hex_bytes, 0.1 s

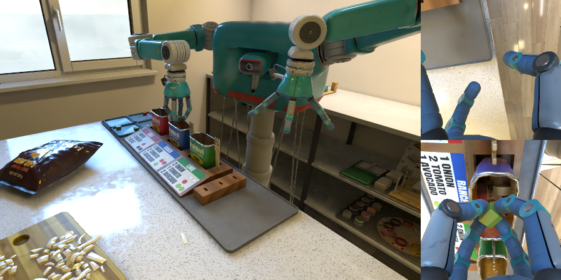R -105 316 852, 0 100 -1, 99 0 -17, 14, tips 0 -14 123, 15 0 123, 0 14 122, -15 0 122. L 196 241 612, -4 100 1, 33 0 94, 40, tips 0 26 123, 95 0 110, 0 -26 123, -96 0 109. Base. Camera 449, 1 42 91, 100 -2 0

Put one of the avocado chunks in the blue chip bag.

7FE801811800800800FF680080080080080080080080D7FE800800800800800800800800800AF8800800800800800800800800800800800800800800800
